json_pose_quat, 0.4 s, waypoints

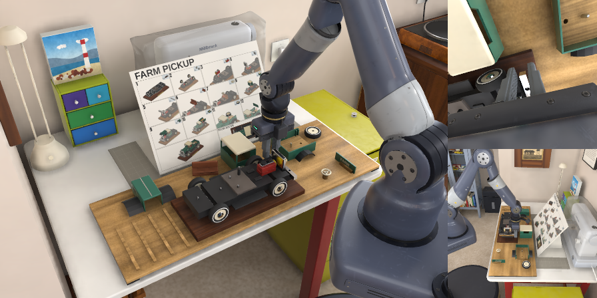R 403 -191 75, 1 0 -100, -58 -81 0, 20. Camera 149 732 822, 31 -73 -61, -92 -39 0
{"arm": {"position": [0.403, -0.191, 0.075], "rotation": [0.001, 0.952, -0.307, 0.003], "gripper": 0.020}}

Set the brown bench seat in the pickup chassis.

{"arm": {"position": [0.403, -0.190, 0.088], "rotation": [0.002, 0.952, -0.306, 0.004]}}
